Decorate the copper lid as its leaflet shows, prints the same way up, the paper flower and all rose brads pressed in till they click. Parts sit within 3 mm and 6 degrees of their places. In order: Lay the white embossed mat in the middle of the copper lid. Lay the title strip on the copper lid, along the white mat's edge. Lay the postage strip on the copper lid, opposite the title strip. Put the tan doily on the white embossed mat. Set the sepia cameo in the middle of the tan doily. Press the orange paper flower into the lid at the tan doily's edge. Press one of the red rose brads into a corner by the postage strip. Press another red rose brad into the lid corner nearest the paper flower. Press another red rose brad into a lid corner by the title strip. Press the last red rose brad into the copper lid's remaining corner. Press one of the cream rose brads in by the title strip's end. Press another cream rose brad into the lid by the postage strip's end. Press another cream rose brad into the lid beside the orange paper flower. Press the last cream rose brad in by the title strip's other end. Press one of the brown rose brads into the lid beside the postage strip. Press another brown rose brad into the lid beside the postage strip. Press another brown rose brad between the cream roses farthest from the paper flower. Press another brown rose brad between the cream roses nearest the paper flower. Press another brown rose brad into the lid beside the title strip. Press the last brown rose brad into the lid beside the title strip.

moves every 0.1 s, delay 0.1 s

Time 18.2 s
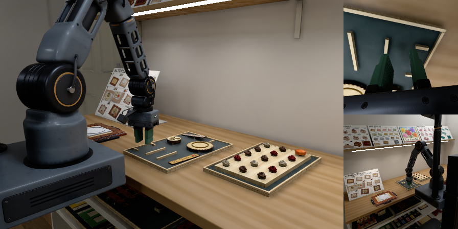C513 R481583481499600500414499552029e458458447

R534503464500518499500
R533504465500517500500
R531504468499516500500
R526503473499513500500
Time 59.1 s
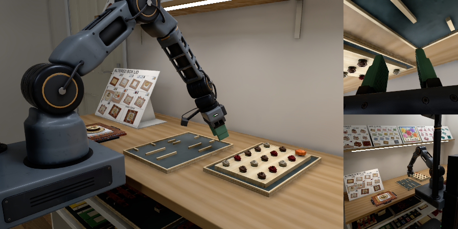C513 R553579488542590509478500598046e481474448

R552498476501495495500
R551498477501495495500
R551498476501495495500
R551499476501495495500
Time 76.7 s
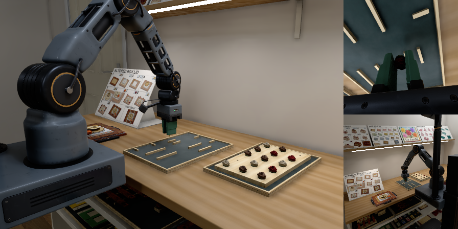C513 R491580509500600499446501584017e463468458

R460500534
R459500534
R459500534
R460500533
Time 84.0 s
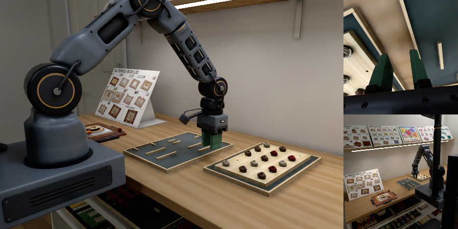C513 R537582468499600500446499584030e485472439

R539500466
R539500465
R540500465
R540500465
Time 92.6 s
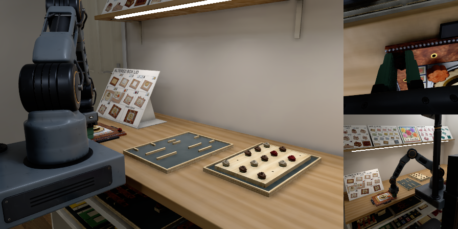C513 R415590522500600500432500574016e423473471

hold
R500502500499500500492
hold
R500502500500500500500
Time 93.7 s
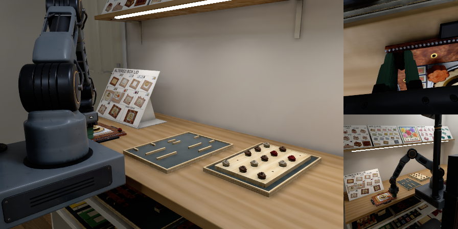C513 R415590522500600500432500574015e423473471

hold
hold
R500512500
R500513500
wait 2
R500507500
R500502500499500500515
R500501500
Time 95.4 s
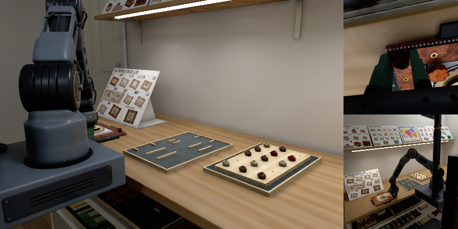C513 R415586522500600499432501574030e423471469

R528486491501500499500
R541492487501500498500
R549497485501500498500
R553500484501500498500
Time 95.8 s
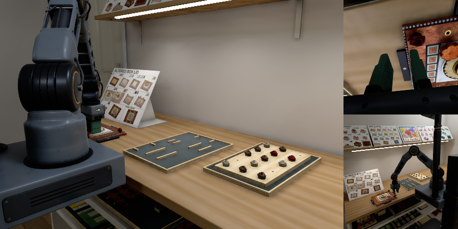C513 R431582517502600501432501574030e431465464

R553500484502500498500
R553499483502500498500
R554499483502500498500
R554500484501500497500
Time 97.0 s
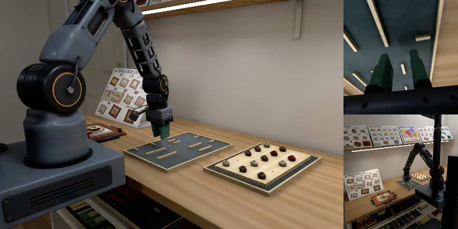C513 R497582498508599508432500573030e464464452

R554499484
R553500484501500498500
R554500484502500497500
R553499483502501497500
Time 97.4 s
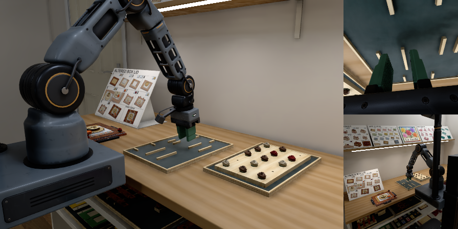C513 R523582490512599511432500573030e475468448

R554499483
R554500484502500498500
R553500484502500498500
R552499484502500497500
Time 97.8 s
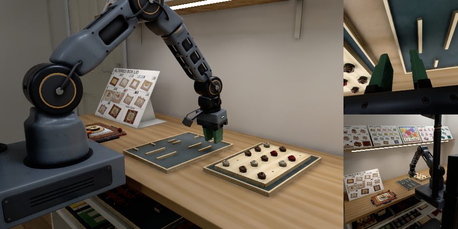C513 R543582484514598514432499574030e486475443

R553499484
R553500484501500498500
R553500484502500498500
R551499484502500497500
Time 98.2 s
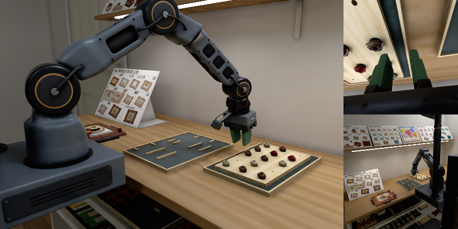C513 R566582478516597516432499573030e496486439

R548499485
R540500488501500498500
R530500491
R516500495
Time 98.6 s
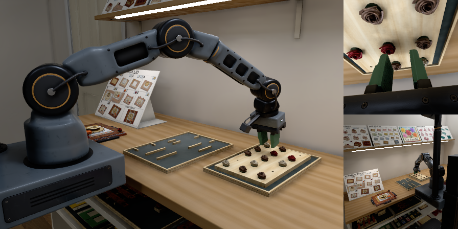C513 R585582472518597518432499573030e503500436

R505500499
hold
hold
R500509501
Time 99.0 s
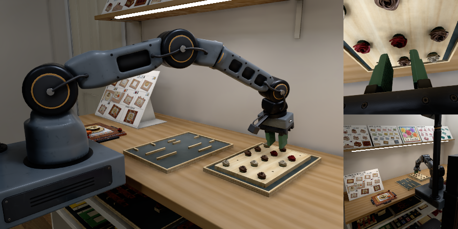C513 R588581471519597518432500573030e504502436

R499516501
R499517500
R500511500
R500505500
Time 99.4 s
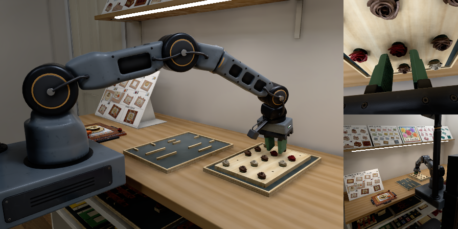C513 R587588471519597518432500573030e505506436

R500501500
hold
R500500500501500500484
hold
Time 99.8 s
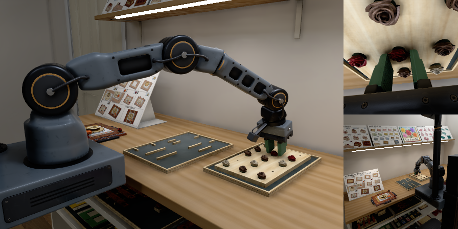C513 R587588471519596518432499573030e505506436

hold
hold
hold
hold
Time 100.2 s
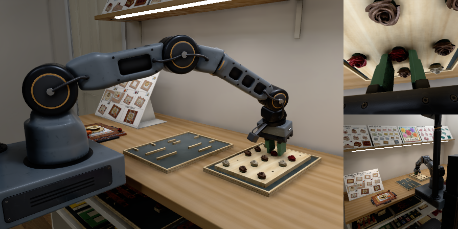C513 R587588471519596519432499573020e505505436

R500498500
R500489500
R498480501
R486479506500499499496
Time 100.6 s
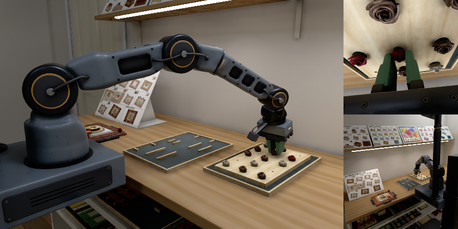C513 R587584472519596519432499573017e504502436

R473485513
R460492519499497500500
R453497522499496501500
R449499523500496501500
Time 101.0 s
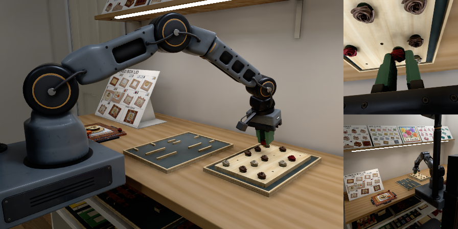C513 R574579477519596519430500571017e496487439

R449500523500496501500
R449500523500496501500
R449500524500496500500
R449500524500497500500
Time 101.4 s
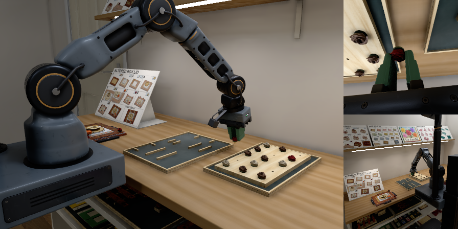C513 R552579487518596520426500567017e486476444

R448500524500497501500
R449500523500496501500
R449500523500496500500
R449500524500496500500
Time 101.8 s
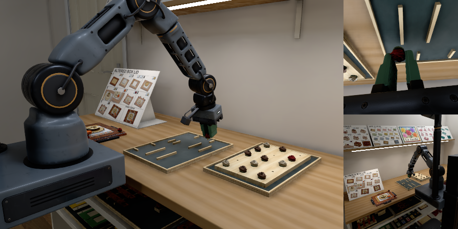C513 R530579497517596521422500563017e475469449

R449499524500496501500
R450499523500496501500
R449500524500496500500
R449501524500496500500
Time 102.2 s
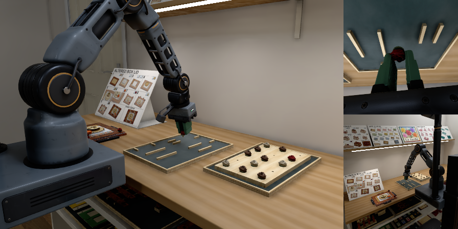C513 R507579506516596521419500559017e464465454

R449500524501496500500
R449499523501496501500
R449500523500496501500
R449500524500496500500
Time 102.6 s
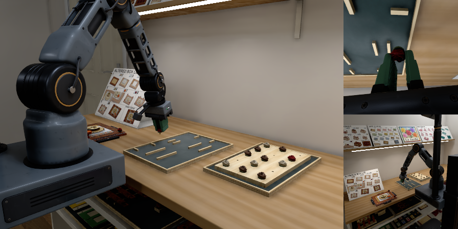C513 R485579516515596523416500554017e454464458

R449500524500496500500
R449500524500496501500
R449500524500496501500
R449500523500496500500
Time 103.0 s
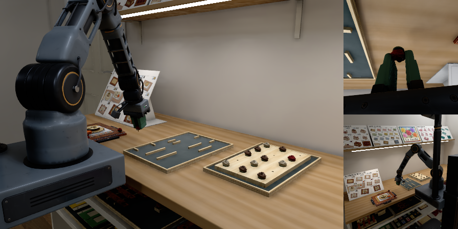C513 R460579528513596523412501548017e443465463

R449500523500496500500
R449500524500496501500
R449500524500496501500
R449500524501496500500
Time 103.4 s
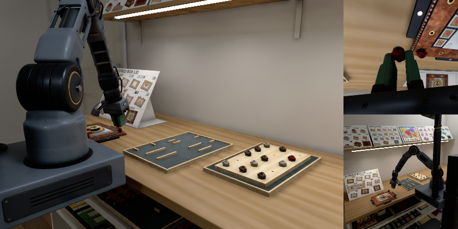C513 R438579538512596524410501543017e432469468

R449501523501496500500
R449501523500496501500
R449500523500496501500
R449501524500496500500
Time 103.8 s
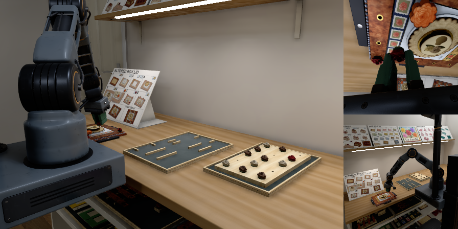C513 R419579546511596524408501539017e422475472

R449501524500496500500
R449502523500496500500
R451502522501497501500
R456503520501497501500
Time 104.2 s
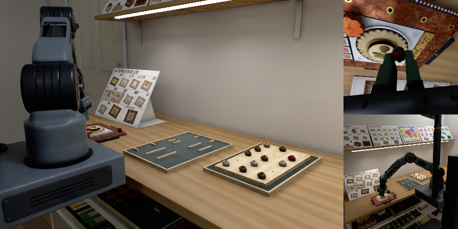C513 R397580556510596525406501533017e411486477

R463504517500497500500
R476508512500498500500
R487511507
R495508503
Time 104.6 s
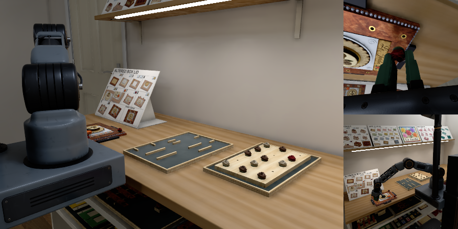C513 R382583563509596525405501530017e406496480

hold
hold
hold
R500504500
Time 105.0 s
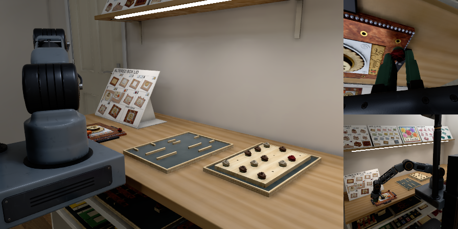C513 R382584563509596525405501530017e405497480

R500507500
R500508500
R500506500
R501507500
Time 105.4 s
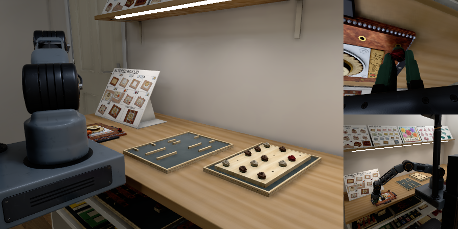C513 R382587563509596525405501530017e405499481

R501509500
R500507500
hold
R500503500500499500490
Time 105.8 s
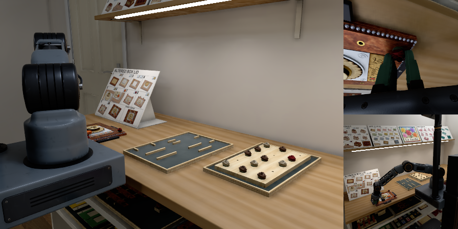C513 R382589563509596525405501530017e405500481

hold
R500503500500500500500
hold
R500503500500500500492
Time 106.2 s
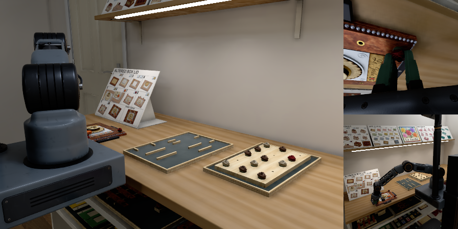C513 R382589563508596526404500530015e405500481

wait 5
R501508500
R501512500
hold
R501512501
hold
hold
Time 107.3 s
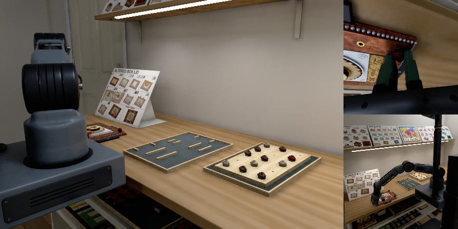C513 R382589563508596526404500530015e405500481

R500506500
R500502500500500499515
R500501500
hold
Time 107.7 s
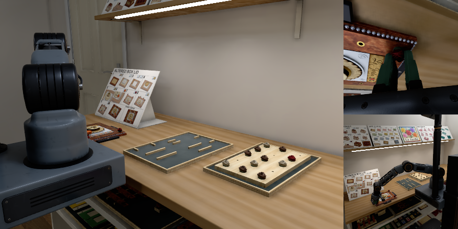C513 R382589563509596525404501530015e405500481

hold
hold
hold
R500497500
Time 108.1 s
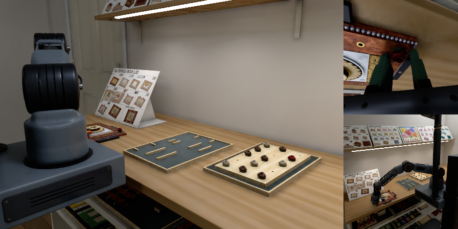C513 R382589563509596525404501530030e405500481

R500490500
R503482499
R513481493500501500500
R526484488
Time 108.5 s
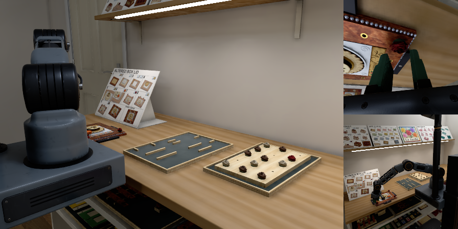C513 R384583562509596526405501530030e407494479

R539490482501502500500
R547495478501502500500
R549498476501502500500
R549498477501502499500
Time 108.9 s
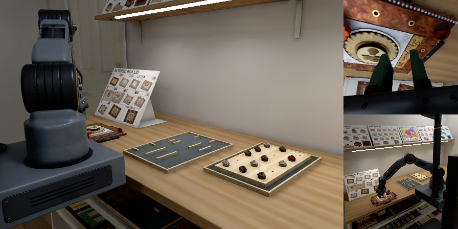C513 R403580553509596527405500533030e416480475

R550498477501503499500
R550498476
R550498476500502500500
R550498476500503499500
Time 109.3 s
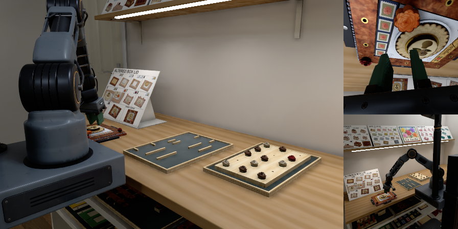C513 R427579542511595528407500536030e426471470

R549498477501503499500
R549498477501502499500
R550498476501502499500
R550498476501502499500
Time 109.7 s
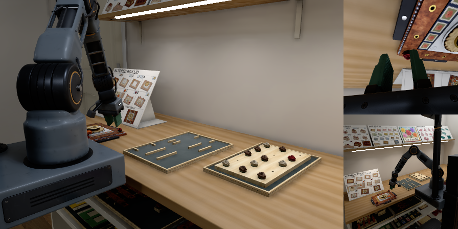C513 R446579533512595529408500539030e436466464

R550498476501503500500
R549498477500503500500
R549499477500502499500
R550498477501502499500
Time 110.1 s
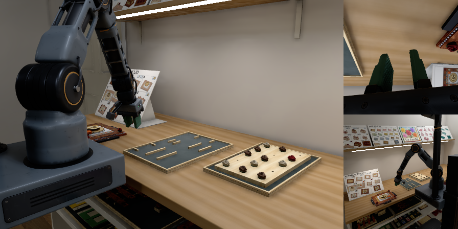C513 R470578522514594530409500542030e446463459

R550498476501503499500
R550498476501503499500
R549499476501502499500
R550499475501502499500
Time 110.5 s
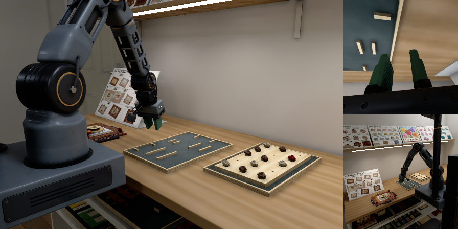C513 R488577514515594531411499545030e456462454

R550500475501502499500
R549500475502502499500
R549501475502502498500
R549501474502502498500
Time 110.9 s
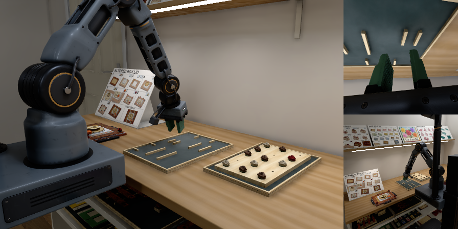C513 R513577502518593534413499549030e467463448

R548501474502502498500
R548501474502502498500
R548502474502503498500
R548502474502503498500
